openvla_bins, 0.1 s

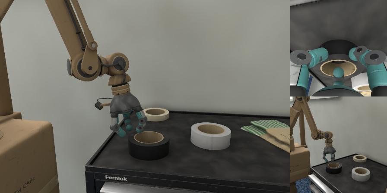R -51 107 751, 21 97 16, 75 -26 61, 44, tips 0 -32 119, 28 16 119, -28 16 119. Camera 350, 0 -97 -24

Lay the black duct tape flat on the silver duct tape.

128 135 129 128 128 128 70 128 129 127 127 128 128 129 128 128
